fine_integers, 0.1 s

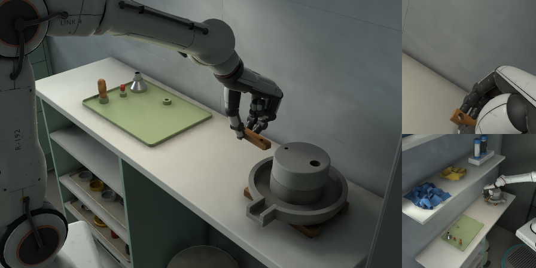R 595 183 128, 0 -2 -100, 97 22 -1, 16, tips 21 49 176, 33 86 178, 8 86 177, -14 61 80, -31 59 72. Camera 92 -653 728, 35 77 -53, 91 -42 0
59497,18319,12807,19506,24522,-231,1614,2087,4854,17585,3321,8593,17788,846,8603,17735,-1403,6131,7951,-3118,5929,7242

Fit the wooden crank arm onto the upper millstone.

59863,17434,12826,18611,25150,-124,154,2317,7145,16802,3128,7329,17384,790,7429,17241,-1420,6168,7916,-3064,5926,7246
